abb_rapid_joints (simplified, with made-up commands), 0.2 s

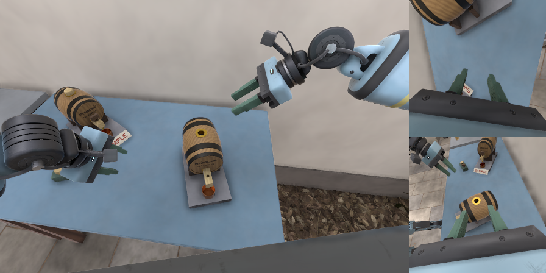R joints 104 54 -78 105 -69 55 -34, 519 -135 290, 16 72 -68, 98 -20 1, 46. L joints 95 58 -83 128 -118 69 -48, 459 193 173, 37 -24 -90, -78 45 -44, 46. Torso joints 445. Base. Camera 168 -9 593, 63 -8 -77, -12 -99 0
T_ROB_R: MoveAbsJ [104.5,53.6,-78.1,105.3,-69.1,55.0,-33.9], v10, fine, tool0;
T_ROB_R: g_MoveTo 46.4;
T_ROB_L: MoveAbsJ [95.2,58.1,-82.6,128.0,-117.9,69.2,-47.8], v10, fine, tool0;
T_ROB_L: g_MoveTo 46.4;
Set_torso [444.6];
Set_base [0.0,0.0,0.0];

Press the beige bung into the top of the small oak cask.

T_ROB_L: MoveAbsJ [92.7,64.4,-80.3,124.7,-111.9,62.4,-50.1], v200, fine, tool0;
Set_base [0.0,-0.1,0.0];
